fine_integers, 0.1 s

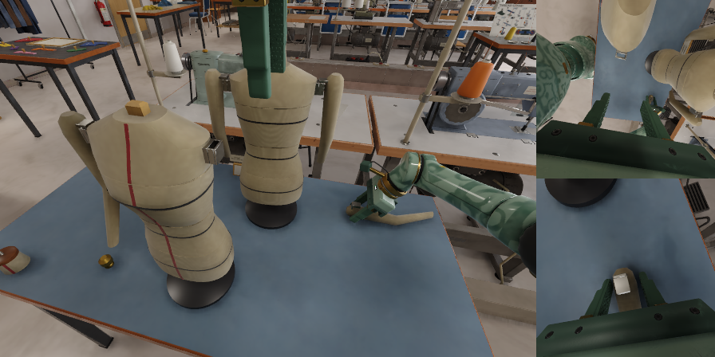R 654 -276 17, 14 45 -88, 95 -31 0, 47. L 451 -11 480, 6 -5 -100, 96 -29 7, 54. Base. Head -2 41. Camera 195 -3 558, 75 -2 -66, -3 -100 0
65369,-27568,1741,-22641,-16394,-5631,4664,45111,-1070,48010,24621,18286,284,5391,0,0,0,-300,7201

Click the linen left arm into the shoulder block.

65318,-27567,1773,-22700,-16445,-5560,4364,45088,-1090,48015,24620,18285,282,5391,1,0,0,-307,7208
